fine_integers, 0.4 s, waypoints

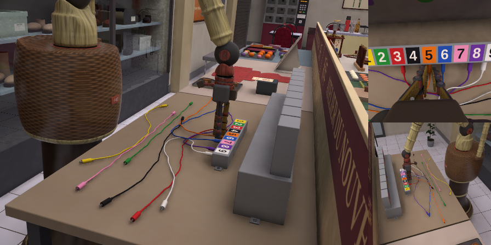R 610 9 43, 0 0 -100, 0 -100 0, 10. Base. Camera 838 -1136 486, -28 90 -34, 94 32 7
61016,883,4274,-31392,-8,-47,1043,0,0,0

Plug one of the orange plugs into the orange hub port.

60706,893,4277,-31389,-12,-13,2559,-15,-1,0
